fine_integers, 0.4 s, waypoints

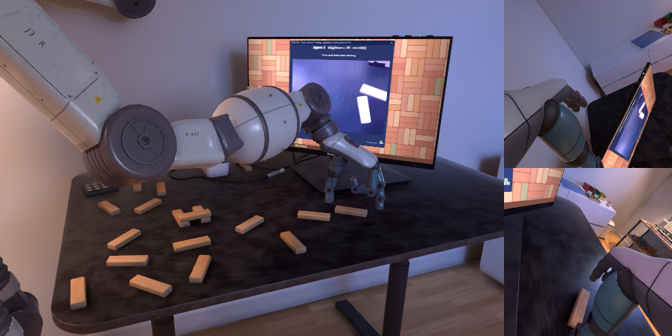R 798 -272 39, 0 -1 -100, 61 -79 1, 66, tips 22 -1 154, 21 116 155, 9 55 92. L 814 33 599, 0 0 -100, -100 0 0, 119, tips 21 14 152, 30 -130 154, 6 -130 154. Camera 142 -918 424, 47 82 -32, 86 -50 -1
79776,-27175,3924,29643,10110,29,6638,2157,-126,15358,2138,11640,15497,862,5463,9241,81439,3267,59874,22168,-22203,-30,11900,2142,1351,15194,2992,-12961,15359,578,-13013,15447

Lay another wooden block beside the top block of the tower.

79254,-26770,2116,29645,10107,22,5921,2178,392,15363,2145,11110,15499,863,5467,9204,81420,3244,59911,22196,-22246,16,11900,2134,1348,15195,2995,-12956,15361,578,-13007,15449
